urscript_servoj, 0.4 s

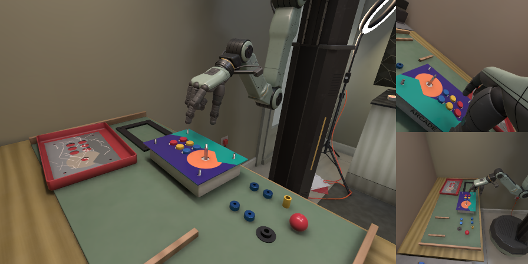R joints -31 0 133 -3 -80 1, 500 263 929, 25 11 -96, 84 47 27, 62, tips 20 0 151, 20 111 150, 8 53 90, -13 48 80. Torso joints 603. Base. Camera 687 861 1166, -26 -87 -41, -96 27 3
servoj([-0.5429, 0.0038, 2.3220, -0.0453, -1.4037, 0.0132])
rq_move(117)
set_thumb([0.020, 0.000, 0.151])
set_index([0.020, 0.111, 0.150])
set_middle([0.008, 0.053, 0.090])
set_ring([-0.013, 0.048, 0.080])
set_torso([0.603])
set_base([0.000, 0.000, 0.0000])

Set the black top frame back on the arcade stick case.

servoj([-0.3604, 0.0408, 2.3062, 0.0842, -1.4830, -0.1073])
rq_move(151)
set_thumb([0.019, 0.009, 0.148])
set_index([0.020, 0.094, 0.136])
